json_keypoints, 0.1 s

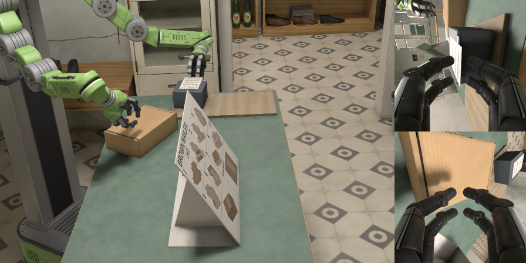R 580 -167 136, 0 67 -75, 0 75 67, 9, tips 18 -13 147, 18 12 146, -18 12 147, -18 -12 147. L 541 315 91, 33 -91 -25, -9 24 -97, 19, tips 18 18 146, 18 -17 147, -18 -18 146, -18 17 147. Base. Camera 1616 -1396 949, -47 74 -49, 86 50 -6
{"right": {"points": [580.0, -246.5, 225.8, 580.1, -177.4, 126.6, 580.1, -155.7, 146.0], "thumb": [18.5, -12.8, 146.7], "index": [18.4, 12.3, 146.4], "middle": [-18.4, 12.3, 146.5], "ring": [-18.4, -12.4, 146.6]}, "left": {"points": [502.0, 424.0, 121.3, 539.6, 319.5, 71.9, 543.2, 310.3, 109.5], "thumb": [18.5, 17.8, 146.2], "index": [18.4, -17.1, 146.6], "middle": [-18.4, -18.2, 146.3], "ring": [-18.4, 17.5, 146.8]}, "base": [0.0, 0.0, 0.000]}

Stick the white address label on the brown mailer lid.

{"right": {"points": [579.8, -247.0, 225.7, 580.0, -177.7, 126.8, 580.0, -156.4, 145.8], "thumb": [18.5, -12.3, 147.0], "index": [18.4, 12.5, 146.4], "middle": [-18.4, 13.0, 146.5], "ring": [-18.4, -11.9, 146.7]}, "left": {"points": [507.8, 406.6, 117.7, 546.6, 301.3, 72.5, 549.4, 294.1, 102.2], "thumb": [18.5, 13.8, 146.2], "index": [18.4, -12.0, 146.6], "middle": [-18.4, -14.2, 146.2], "ring": [-18.4, 12.4, 146.8]}, "base": [0.0, 0.2, 0.000]}
